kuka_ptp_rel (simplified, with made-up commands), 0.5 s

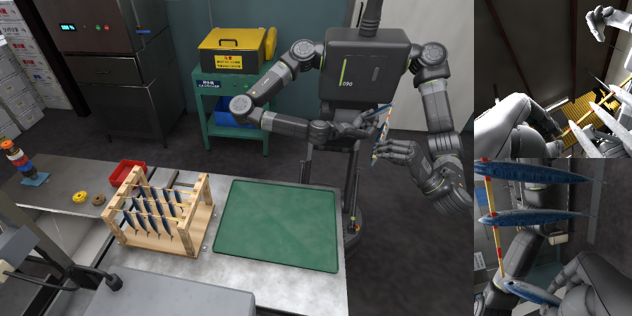R joints 58 42 -81 120 144 -43 57, 210 49 285, -74 56 36, 21 71 -67, 7, tips 16 31 124, 15 61 125, 7 45 63, -10 43 56, -22 42 51. L joints 50 13 -29 60 -31 93 100, 451 27 332, -40 -90 -17, 14 12 -98, 0, tips 16 -39 124, 22 -53 126, 5 -50 125, -12 -48 121, -27 -49 109. Torso joints 381. Base. Camera 1118 -204 876, -70 -21 -68, -23 97 -7

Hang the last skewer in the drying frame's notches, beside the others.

R: PTP_REL {A1 0.93, A2 -0.99, A3 0.47, A4 -0.70, A5 0.11, A6 -0.09, A7 1.16}
R: GRIP(0.0)
R: SET_thumb({thumb_x -0.3, thumb_y -5.7, thumb_z 2.6})
R: SET_index({index_x -0.5, index_y 5.5, index_z 2.5})
R: SET_middle({middle_x 0.0, middle_y -0.1, middle_z -1.0})
L: PTP_REL {A1 -0.04, A2 0.03, A3 0.01, A4 0.14, A5 0.01, A6 -0.06, A7 0.03}
L: GRIP(0.2)
L: SET_thumb({thumb_x 1.3, thumb_y -0.5, thumb_z -0.4})
